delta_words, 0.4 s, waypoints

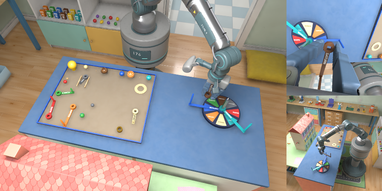R 283 821 565, -9 99 5, -88 -10 46, 30. Base. Camera 1009, -1 83 56, 100 1 0

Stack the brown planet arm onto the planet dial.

R right 93 up 7 away 2 ccw 12 close 9 B500500500
